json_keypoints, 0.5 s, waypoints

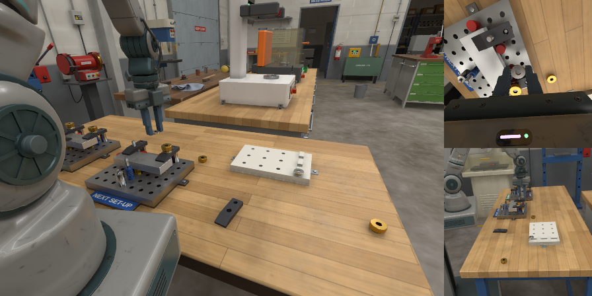R 483 40 124, 0 0 -100, 86 -52 1, 25. Base. Camera -71 -238 342, 89 13 -44, 13 -99 -3
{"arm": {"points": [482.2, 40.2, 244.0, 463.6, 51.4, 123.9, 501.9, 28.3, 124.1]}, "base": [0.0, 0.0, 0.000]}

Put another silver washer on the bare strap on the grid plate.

{"arm": {"points": [471.2, 109.1, 228.8, 462.6, 112.7, 108.8, 481.7, 105.8, 108.9]}, "base": [0.1, 0.0, 0.000]}
